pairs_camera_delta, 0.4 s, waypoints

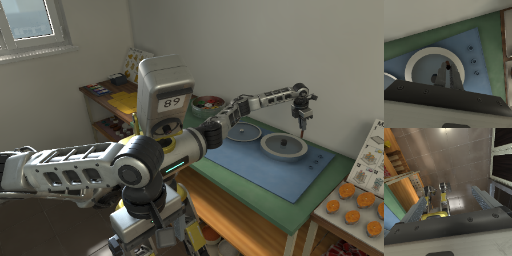R -70 230 492, 4 87 49, -75 35 -56, 110. L 563 -5 1343, 27 81 52, 23 47 -85, 10. Base. Camera 1641, -4 -87 -49

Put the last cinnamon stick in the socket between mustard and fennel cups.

R: position x=+0 y=+0 z=+0 | L: position x=-116 y=-52 z=+80 rotation rx=+0.5 ry=+8.9 rz=+4.9 grip=-4 | base forward=+0 left=+0 turn_left=+0.0
